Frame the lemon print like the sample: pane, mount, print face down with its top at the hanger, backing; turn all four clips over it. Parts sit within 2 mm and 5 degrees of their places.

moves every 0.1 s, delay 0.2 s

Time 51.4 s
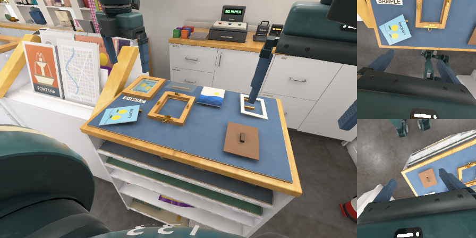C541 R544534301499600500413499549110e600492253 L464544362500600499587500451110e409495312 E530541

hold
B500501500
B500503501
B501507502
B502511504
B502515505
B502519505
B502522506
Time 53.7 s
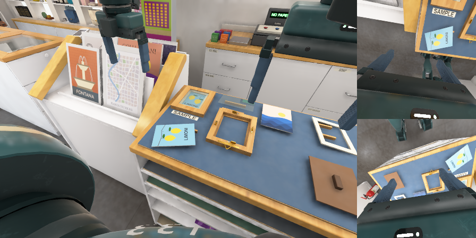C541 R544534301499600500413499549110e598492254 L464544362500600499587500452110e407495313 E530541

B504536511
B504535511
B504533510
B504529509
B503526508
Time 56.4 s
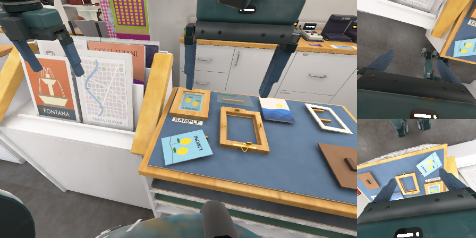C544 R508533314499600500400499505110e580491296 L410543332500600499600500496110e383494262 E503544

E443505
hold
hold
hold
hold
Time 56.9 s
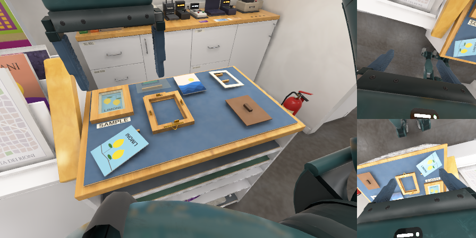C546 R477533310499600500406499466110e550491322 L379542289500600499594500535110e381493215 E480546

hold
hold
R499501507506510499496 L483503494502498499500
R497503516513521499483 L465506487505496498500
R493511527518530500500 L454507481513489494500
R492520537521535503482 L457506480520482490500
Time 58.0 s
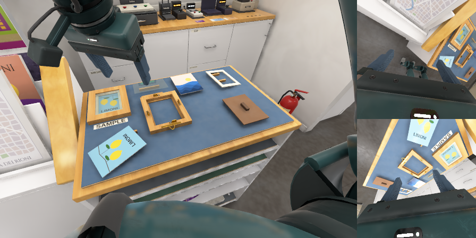C546 R471546335506591542407491535072e541486317 L364544279516589543570460559110e372534194 E480546

R488539554522527515500 L527499502516485481500e512561507
R487540554523526517500 L519500502511491486500
R486540555525525519500 L509501501505496493500
R486539553526524522500
R486536550527522525500e473551514
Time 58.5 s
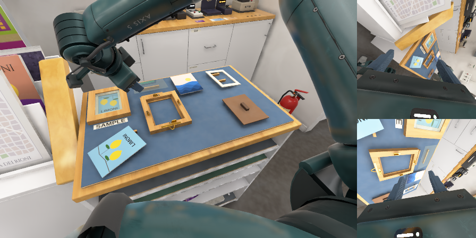C546 R463567362512570570441448562060e525496320 L375543281524569568541429557110e376563197 E480546

R487531543525519524500e483561518
R490526534519513519500e490557515 L500501500500500500500
R494517523512508512500e493536506 L500501500
R497508511506503505500e496518502
Re499504500
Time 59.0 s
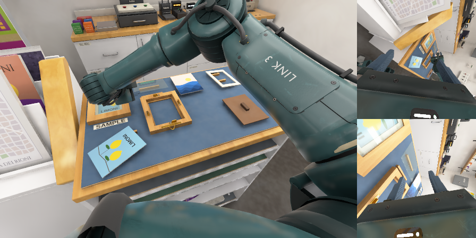C546 R458581382515546587483414548060e516521325 L375543281524569568541429557110e377563197 E480546

hold
hold
R498514508499500501500
R496526516
R495526519e492529500
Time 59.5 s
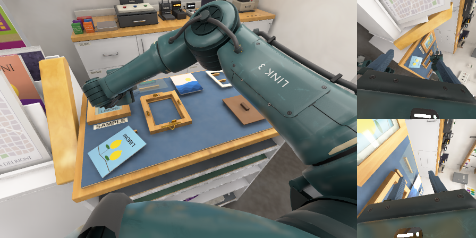C546 R457583384514545588485413547060e515523325 L375543281524569568541429557110e376563197 E480546

R494516518e495527500
R495511516
R495509514
R495507513
R496506511
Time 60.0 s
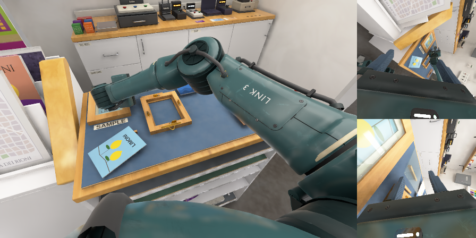C546 R455593393515546588485413548060e511536324 L375544281524569568541429557110e377564197 E480546

R497505508
R498503506
R499497505
R499492504
R498485505
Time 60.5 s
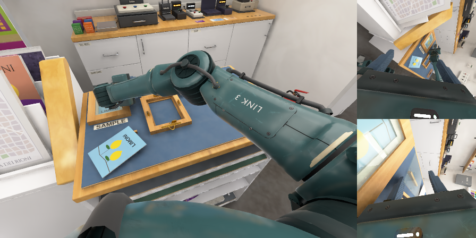C546 R453595397515546588485413547060e509540322 L375544281524569568541429557110e377563197 E480546

R498482506500500500488
R499487505499501500500
R500497502498500500476
R500501500497500499500
R500501499497500499482
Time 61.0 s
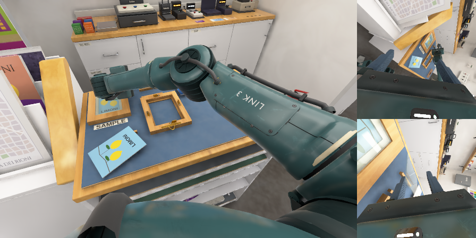C546 R453589400515547587485414549042e509537322 L375544281524569568541429557110e377563197 E480546

R500501499497500499500
R500502500497500499485
R500502500497500499500
R500502499497500499485
R501502498498500499500
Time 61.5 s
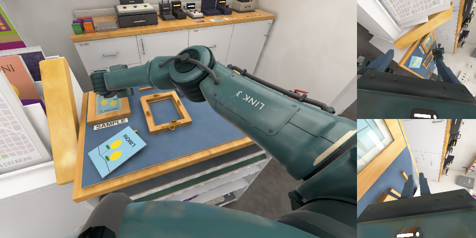C546 R453590399516551584483417553012e508538322 L375544281524569568541429557110e377563197 E480546

R501503498498500499500
R500502499499500500500
R500501500
hold
hold
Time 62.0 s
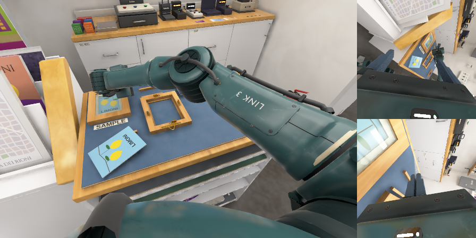C546 R453591399516553583483419556002e508538322 L375544281524569568541429557110e377564197 E480546

R500495500
R501488499499499499500
R505478495498497498500
R510471488496493495500
R516471479492484490500
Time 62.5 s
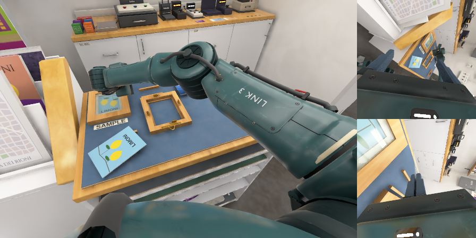C546 R453586398515554583481420556002e511533324 L375544281524569568541429557110e377563197 E480546

R520475471487474485500
R526478464486469483500
R530480458487466483500
R533482453488464483500
R533485452490463484500
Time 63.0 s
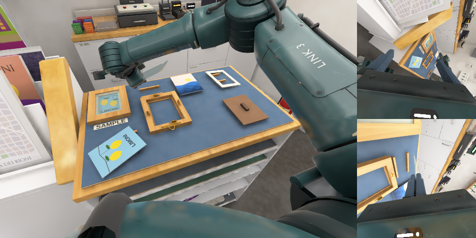C546 R465573382494568573438440550002e538512331 L375544281524569568541429557110e377564197 E480546

R533489452492462486500
R532492454494461488500
R528497459496460490500
R523501464498461491500
R517507473499468494500e537506489
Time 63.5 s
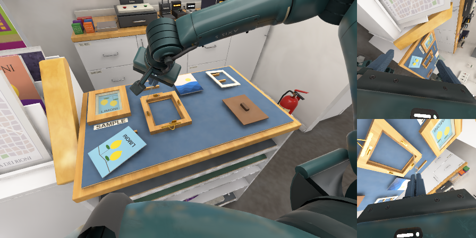C546 R481567359468579552407462500002e571504328 L375544281524569568541429557110e377564197 E480546

R511511482500477497500
R505509491500487498500
R502505496500495499500
hold
R500500500
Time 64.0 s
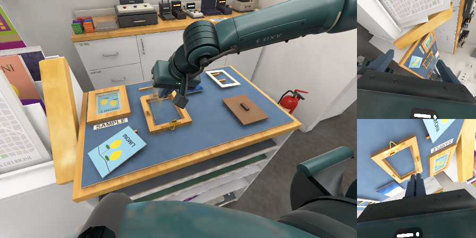C546 R487571351457582538411468467002e583507324 L375543281524569568541429557110e377563197 E480546

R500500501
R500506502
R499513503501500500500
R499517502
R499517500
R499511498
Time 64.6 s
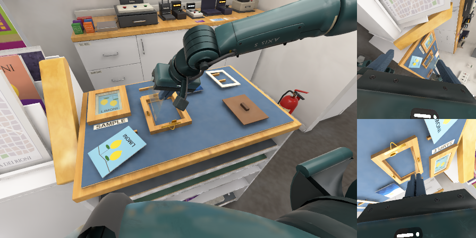C546 R486574351457582539411469467002e582509326 L375543281524569568541429557110e377563197 E480546

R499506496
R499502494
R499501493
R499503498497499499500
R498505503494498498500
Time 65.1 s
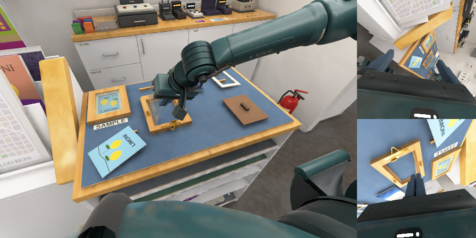C546 R486578350457582539411469468002e581510327 L375543281524569568541429557110e377563197 E480546

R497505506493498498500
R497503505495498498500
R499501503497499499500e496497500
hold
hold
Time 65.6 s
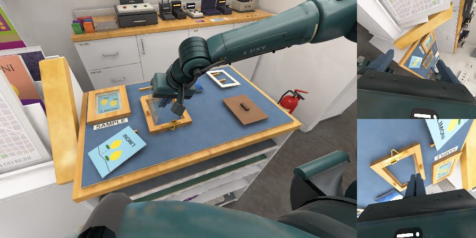C546 R485580351459586530411469467002e579510328 L375543281524569568541429557110e377563197 E480546

hold
R500500500500500500510
hold
hold
hold
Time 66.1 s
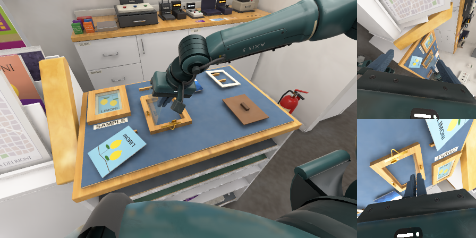C546 R485580351459586530411468468012e579510327 L375543281524569568541429557110e377563197 E480546

R504503502500500500514
R512508505
R519514507500500500509
R521519508
R520522507
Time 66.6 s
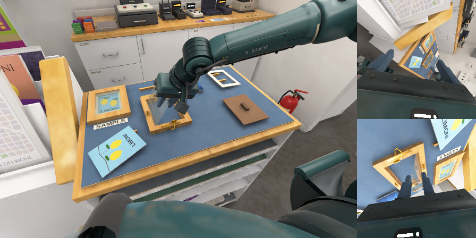C546 R489583353459586530411468468030e582512327 L375543281524569568541429557110e377563197 E480546

R518523506
R514522504e511518499
R510519504e508518500
R507514503e505513500
R505506502
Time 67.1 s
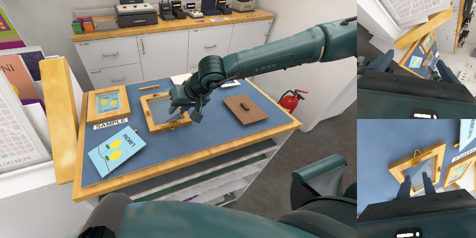C546 R498594356459586530411469468030e589520326 L375543281524569568541429557110e376563197 E480546

R505501502
R506500502
R506496502
R504486501
R501476500
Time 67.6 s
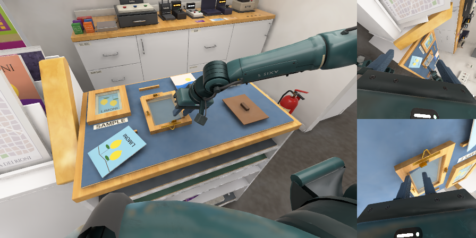C546 R500596357459586530411469468030e592522325 L375543281524569568541429557110e377563197 E480546

R500469500
R500473500
R500484500
hold
hold
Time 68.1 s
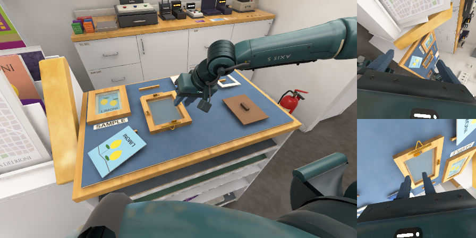C546 R501583357459586530411469467030e594518322 L375543281524569568541429557110e377563197 E480546

hold
R504497505495511503500 L501498500500509505500
R509495511490524507503e506498496 L502498500500518511500
R517495520485535511500e507501495 L504505501501526516500
R522497525483541513503e510504494 L506514502502531518500
R529500533481545514500e511507494 L507523502503534518500
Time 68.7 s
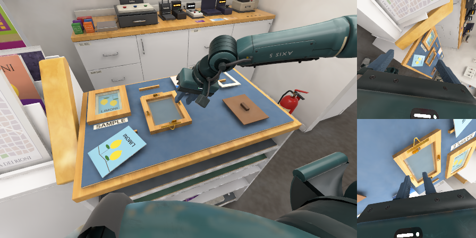C546 R503582360460586531409461491033e596518321 L376543281528572564557434549110e375559197 E480546

R533502538481546515503e510507494 L507528502503535517500
R537504543482546515500 L507531502504535515500
R540505547483546515500 L506530502505535514500
R542506549483546515500 L505526501504529511500
R542507549484545515504 L503520500503521508500
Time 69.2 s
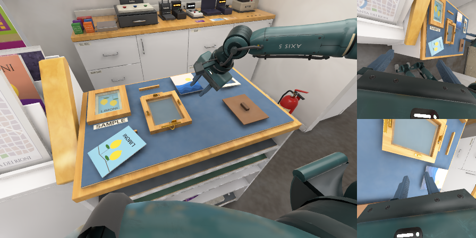C546 R520582379463587532447452570039e600522319 L379556282540579547589455499110e374558199 E480546

R542508549484545515500 L502511500502512504500
R541509548485546515500e488504510
R539509546485546515500e483503513 L500500500
R536509543485546516500
R531509538486546516500
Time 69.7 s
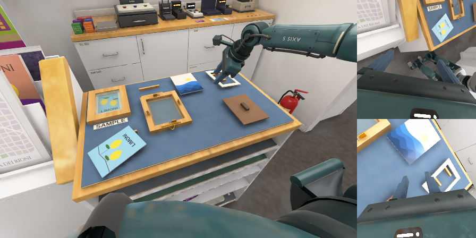C546 R541587405467588535530475592043e596525323 L380563282544581539589464473110e374558200 E480546

R527509533487545515500
R520509525489537513500
R514509518493526509500
R507505510497514505500
hold
